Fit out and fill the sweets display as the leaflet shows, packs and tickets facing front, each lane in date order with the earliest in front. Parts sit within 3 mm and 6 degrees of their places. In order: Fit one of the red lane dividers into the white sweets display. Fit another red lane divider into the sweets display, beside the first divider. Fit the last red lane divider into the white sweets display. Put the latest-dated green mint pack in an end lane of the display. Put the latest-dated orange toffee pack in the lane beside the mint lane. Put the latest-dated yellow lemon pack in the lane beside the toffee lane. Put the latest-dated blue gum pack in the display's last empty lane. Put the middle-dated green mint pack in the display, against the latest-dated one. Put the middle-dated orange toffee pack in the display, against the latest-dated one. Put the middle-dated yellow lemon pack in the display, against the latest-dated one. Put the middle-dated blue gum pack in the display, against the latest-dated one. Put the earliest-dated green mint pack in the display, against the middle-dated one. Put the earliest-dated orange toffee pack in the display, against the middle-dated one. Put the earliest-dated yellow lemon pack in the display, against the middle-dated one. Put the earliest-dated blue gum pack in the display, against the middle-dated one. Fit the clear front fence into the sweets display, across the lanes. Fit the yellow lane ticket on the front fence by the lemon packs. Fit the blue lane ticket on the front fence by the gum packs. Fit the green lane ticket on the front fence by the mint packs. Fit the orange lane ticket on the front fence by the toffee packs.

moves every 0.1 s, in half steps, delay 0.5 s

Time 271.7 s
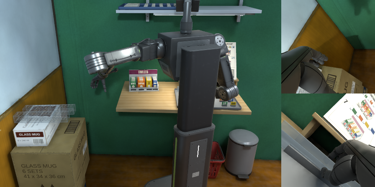C524 R602693713503586551505449586000t515540600i516561605m506537562r492534556l482533550e633653605 L435655627500600500572500431081t513510603i518411604m503410605r489410602l476412586e448587539

Rt500505499
hold
hold
R502482501
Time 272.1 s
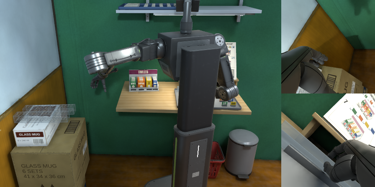C524 R602693713503586551505449586000t517548596i518561605m506537562r492534556l482533550e633653605 L435655627500600500572500431081t513510603i518411604m503410605r489410602l476412586e448587539

R502460501i500499500
R502428501
R493406500
R458408498
R413424497t500501499e466518530
R375452496498498499500e433528539
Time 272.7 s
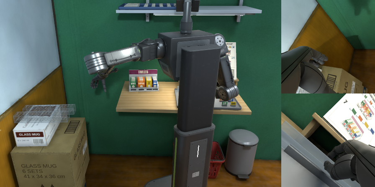C524 R602692713503586551505449586000t517550597i518561605m506537562r492534556l482533550e633653605 L435655627500600500572500431081t513510603i518411604m503410605r489410602l476412586e448587539

R352474495e433528561
R342488495e433524575
R340494494500498500500e438518593
R340498494e424514589
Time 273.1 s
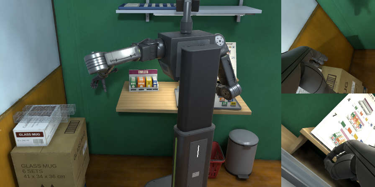C524 R598678713503586551505449586000t517552596i518561605m506537562r492534556l482533550e635652608 L435655627500600500572500431081t513510603i518411604m503410605r489410602l476412586e448587539

R341498493500496500500e403510570
R340498494e381506548
R339496493500496500500e370498536
R337496492e376486549
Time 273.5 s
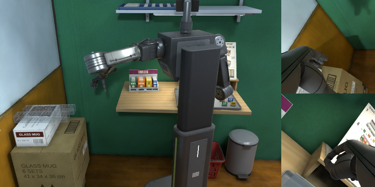C524 R578673713503586551504449586000t517553595i518561605m506537562r492534556l482533550e627656615 L435656627500600500572500431081t513510603i518411604m503410605r489410602l476412586e448586539

R337496492500496500500e388472577
R341502497e396456601
R350510508500496500500e398442610
R386526530e413438601
